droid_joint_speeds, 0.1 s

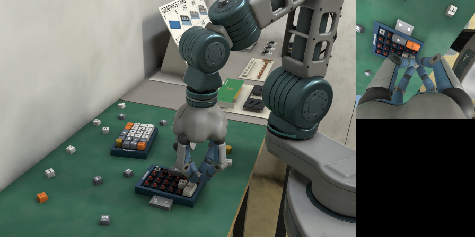R joints 57 -85 -11 134 -1 57 -109, 364 -21 65, 0 1 -100, -75 67 1, 11, tips 0 -14 156, 15 0 156, 0 16 156, -15 0 157. Torso joints 528. Base. Camera 405 638 530, 0 -89 -46, -100 -1 1

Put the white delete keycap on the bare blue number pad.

[0.08, 0.09, 0.07, 0.06, 0.05, -0.15, -1.16, 1.00, 0.000, 0.000, 0.000, 0.000, 0.000, 0.000, 0.000, 0.000, 0.000, 0.000, 0.000, 0.000, 0.000, 0.000, 0.000, 0.00]
